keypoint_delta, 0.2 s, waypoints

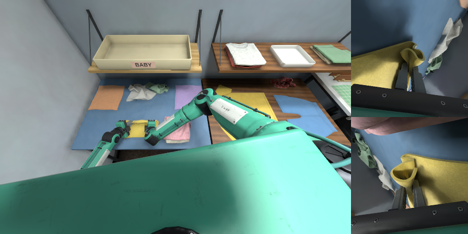R -181 770 397, -23 58 78, -11 78 -61, 13. L -326 769 395, 23 57 79, -11 -79 60, 8. Base. Camera 806, 0 87 50, 100 0 0

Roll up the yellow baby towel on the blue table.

R501502497500505496501498501 L500502496499506497498499502 B500500500
